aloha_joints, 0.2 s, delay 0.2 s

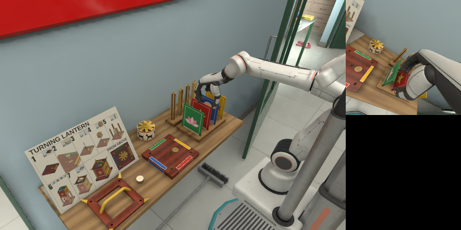R joints -12 -25 118 -25 60 -3, 484 83 253, 0 -1 -100, 100 3 0, 64, tips 22 24 177, 33 109 178, 9 110 178, -14 57 94, -30 55 85. Torso joints 389. Base. Camera -145 899 948, 58 -54 -61, -66 -75 3
[-0.204, -0.435, 2.056, -0.428, 1.042, -0.054, 0.47, 0.022, 0.024, 0.177, 0.033, 0.109, 0.178, 0.009, 0.110, 0.178, -0.014, 0.057, 0.094, -0.030, 0.055, 0.085, 0.389, 0.000, 0.000, 0.000]

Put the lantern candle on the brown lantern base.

[-0.467, -0.353, 2.075, -0.594, 0.984, 0.299, 0.35, 0.022, 0.031, 0.176, 0.033, 0.103, 0.178, 0.009, 0.104, 0.177, -0.014, 0.057, 0.092, -0.030, 0.055, 0.083, 0.389, 0.000, 0.000, 0.000]
